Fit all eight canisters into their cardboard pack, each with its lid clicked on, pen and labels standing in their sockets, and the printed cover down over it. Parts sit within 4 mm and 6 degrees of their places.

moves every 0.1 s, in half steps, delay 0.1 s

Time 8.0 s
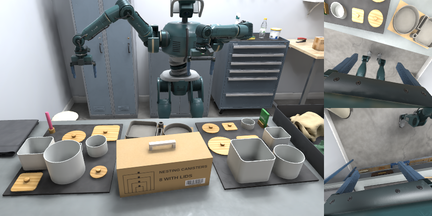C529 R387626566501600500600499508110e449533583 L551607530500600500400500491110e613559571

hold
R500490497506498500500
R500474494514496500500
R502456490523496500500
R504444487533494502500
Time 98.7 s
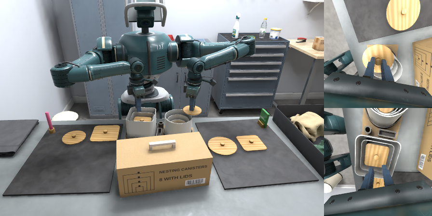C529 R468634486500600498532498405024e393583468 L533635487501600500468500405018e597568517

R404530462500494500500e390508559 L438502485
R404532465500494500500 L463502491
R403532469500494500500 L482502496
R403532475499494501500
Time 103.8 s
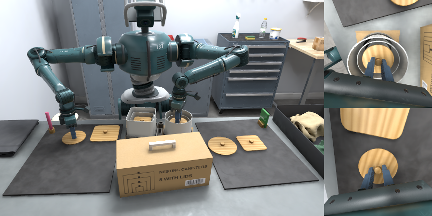C529 R392667475500600500545500411019e347584527 L521652484501600500468500405018e589575506

L499508499500500500500
L500502500
hold
hold
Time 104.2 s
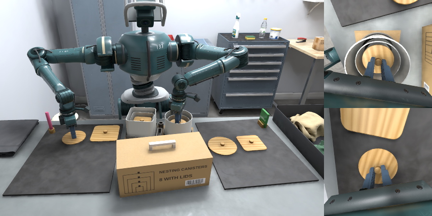C529 R392667475500600500545500411019e347584527 L521653484501600500468500405018e589576506

hold
R503486500 L500500500500500500510
R506468500 L500498500500500500505
R514440500
R527418502e497502508 L500498500
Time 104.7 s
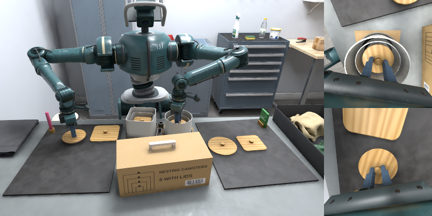C529 R393662475500600500545500411019e346583528 L521653484501600500468500405024e589576506

R548412503 L500496500e496492499
R569420505 L500492500
R589436505 L500482500
R599454507 L501470501
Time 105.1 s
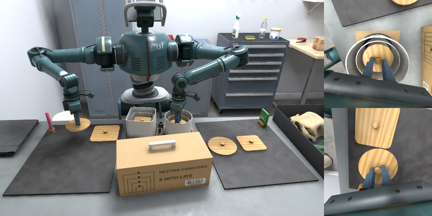C529 R405645476499600500545500411019e348584521 L521652484501600500468500405023e589574506

R606468508 L500440500
R609480508 L504418499
R609486508 L531422492
R609488508 L562444487
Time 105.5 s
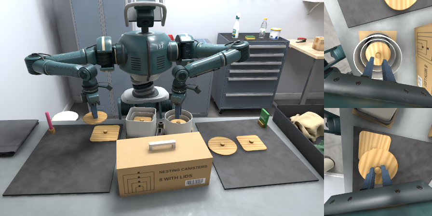C529 R427638478499600500545500411019e358587497 L522638484501600499467500405023e592568511

R610488510e586482394 L587482480
R612488508e596474401 L598514477
R610488507e604484412 L604530477
R612490508e610496424 L604532477
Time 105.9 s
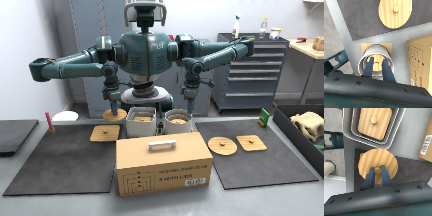C529 R450636480499600500545500411019e379584476 L541636480501600500468500405023e602571524

R610488507e614496436 L602532479
R610488507e612492449 L602534479
R609490508e614490462 L602532476
R609490508 L604532477
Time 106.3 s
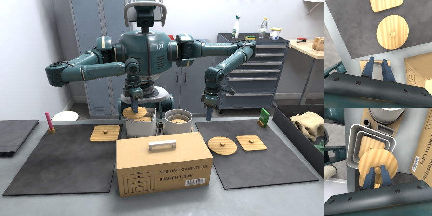C529 R474634481499600500545500411019e404582465 L563643475501600500468501405023e608576535

R609488508 L601530477
R610488507 L602532476e507506518
R610492507 L604532477
R609498508 L602530476
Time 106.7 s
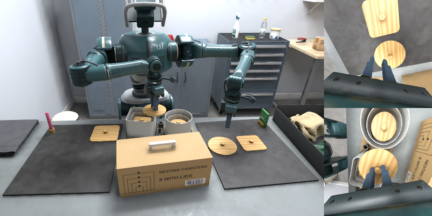C529 R497631483499600500545500411019e429581463 L585649470501600500468501405023e610578539

R605508507 L596530479
R592516505 L589526480
R564524502 L567520485
R534526500500500497500 L541512491
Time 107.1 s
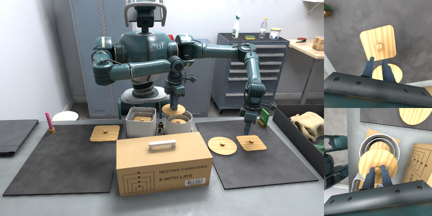C529 R518633485499600500545501411019e447582466 L605655466500600501468501405023e609581538

R511516500 L517506495
hold
hold
hold
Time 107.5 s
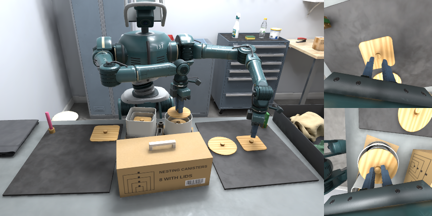C529 R521636485500600500545500411019e448583466 L608657465501600500468501405023e609582538

hold
R500514497 L500500500499500501511
R499528496
R497540497 L500502500
R499544499 L500504500
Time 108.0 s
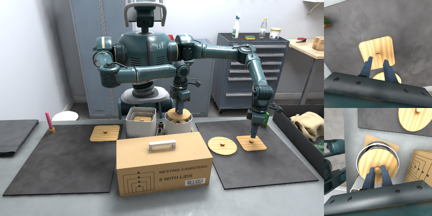C529 R521640484500600500545500411019e448586466 L608657465500600500468500405034e609582538

R500538500 L500510500
R501528501 L500520500
R500522500 L500532500
R500522500 L500540500
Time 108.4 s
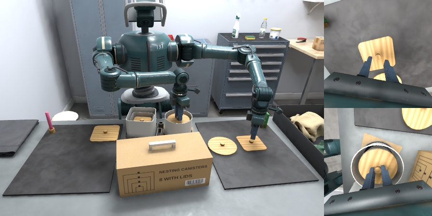C529 R521647484500600500545500411019e448589467 L608660465500600500468500405034e609583537

R500530500 L501538499
R500534500 L501528499
R499532501 L501514499
hold
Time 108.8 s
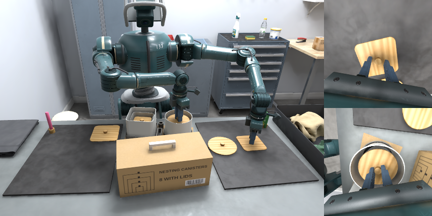C529 R521648484500600499545499411019e448589467 L608666466500600500468500405034e609585536

hold
R500530500
R500522500
R500512500
R500496500
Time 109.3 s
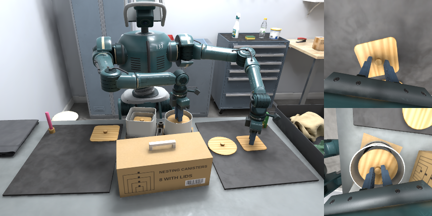C529 R521648484500600500545500411019e448589467 L608667465500600500468500405034e609585536

R499480501
R499470501
R500470500
R500482500
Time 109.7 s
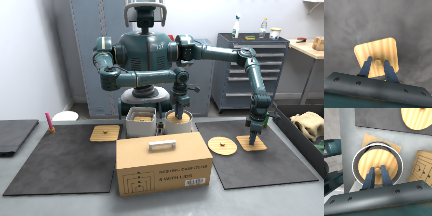C529 R521644484500600500545500411018e448587466 L608667465500600500468500405034e609585536

hold
R500496500
hold
hold
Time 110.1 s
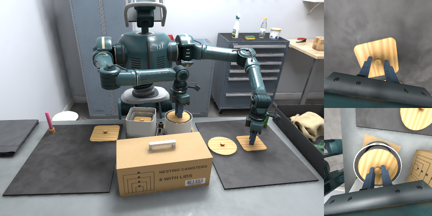C529 R521643484500600500545500411018e448586466 L608667465500600500468500405034e609585536

hold
R501510501 L500500500501500501475
R501520504
R501524504
R499520501
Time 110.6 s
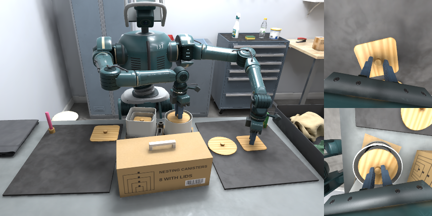C529 R521645485500600500545500411018e448588467 L608667465500600500468500405021e609585535

R500510500
R500502500
hold
hold
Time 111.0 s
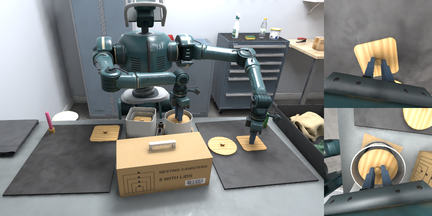C529 R521648485500600500545500411018e448589467 L608667465500600500468500405018e609585535

hold
R500500500499500499510 L500488500
R500498500499500499505 L500474500
L500466500
R500498500 L499470501
R500498500 L499482499
